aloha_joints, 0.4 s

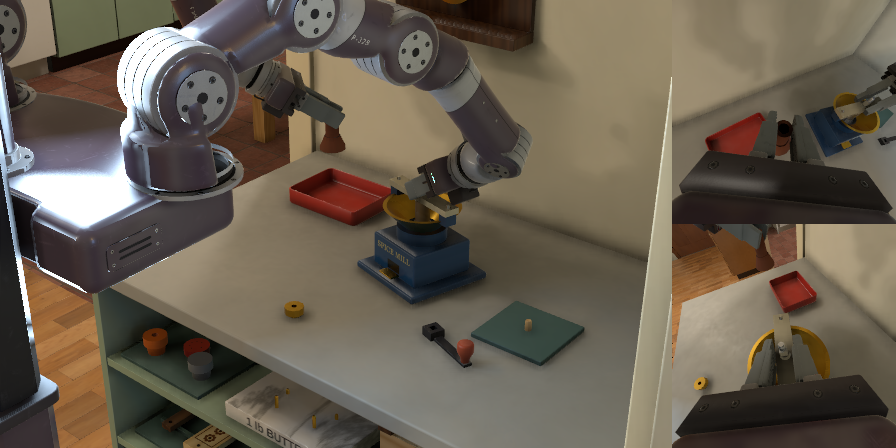R joints 16 67 38 37 -112 -63 -136, 585 -144 154, 25 78 -57, 96 -29 1, 26. L joints 1 53 32 70 118 42 26, 631 72 206, 61 -57 -54, -68 -73 0, 22. Torso joints 821. Base. Camera -704 -1054 896, 68 57 -46, 64 -77 -2
[0.026, 0.917, 0.567, 1.223, 2.061, 0.731, 0.457, 0.23, 0.273, 1.165, 0.662, 0.645, -1.955, -1.091, -2.379, 0.27, 0.821, 0.000, 0.000, 0.000]

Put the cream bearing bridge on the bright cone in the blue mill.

[0.026, 0.913, 0.569, 1.226, 2.062, 0.732, 0.455, 0.01, 0.271, 1.167, 0.664, 0.644, -1.953, -1.089, -2.381, 0.45, 0.821, 0.000, 0.000, 0.000]
